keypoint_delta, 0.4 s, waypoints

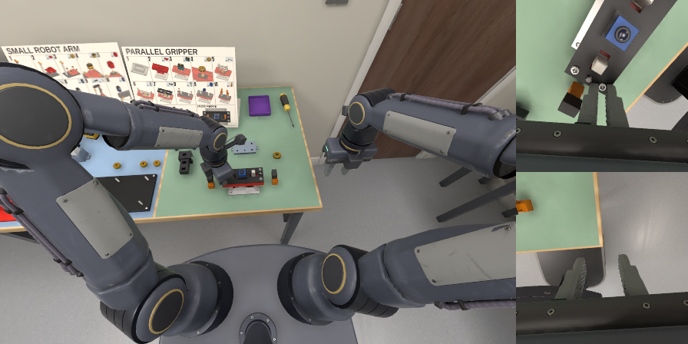R 221 498 313, 0 100 0, 100 0 8, 40. L -118 593 336, 0 100 0, 53 0 -85, 9. Base. Head -4 58. Camera 670, 0 85 53, 100 0 0

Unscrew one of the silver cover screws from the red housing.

R500500500 L502500498507499514494499487
